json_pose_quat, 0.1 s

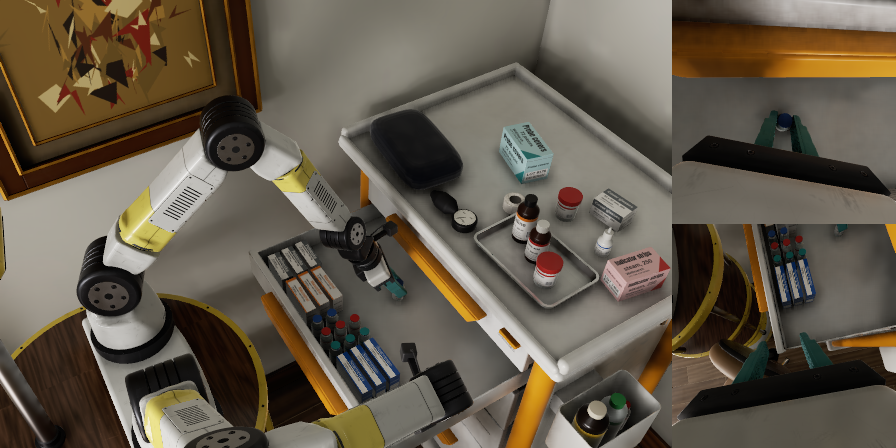R 427 -332 998, 0 42 -91, 100 0 0, 55. L 660 -4 862, 49 -12 -86, -26 -97 -1, 24. Camera 37 -841 2157, 33 61 -72, 87 -50 -2
{"right": {"position": [0.427, -0.332, 0.998], "rotation": [0.151, -0.690, -0.691, -0.153], "gripper": 0.055}, "left": {"position": [0.660, -0.004, 0.862], "rotation": [0.031, 0.957, -0.126, 0.260], "gripper": 0.024}}

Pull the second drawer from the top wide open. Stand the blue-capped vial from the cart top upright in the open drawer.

{"left": {"position": [0.660, -0.004, 0.861], "rotation": [0.030, 0.957, -0.126, 0.260], "gripper": 0.055}}
